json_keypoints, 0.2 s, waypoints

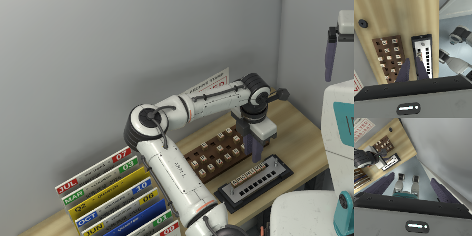R 439 -32 1188, 0 0 -100, 0 -100 0, 128. L 467 199 848, 0 0 -100, -77 -64 0, 23. Camera -490 201 2149, 63 13 -76, 10 -99 -9
{"right": {"points": [439.4, -32.1, 1308.0, 439.4, 42.0, 1188.1, 439.4, -106.0, 1188.0]}, "left": {"points": [467.1, 199.1, 967.9, 450.4, 185.2, 847.9, 483.3, 212.6, 847.8]}}

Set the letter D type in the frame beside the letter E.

{"right": {"points": [439.7, -31.7, 1308.0, 439.7, 42.3, 1188.1, 439.7, -105.7, 1188.0]}, "left": {"points": [485.2, 244.6, 967.9, 467.4, 229.9, 847.9, 502.6, 259.1, 847.8]}}
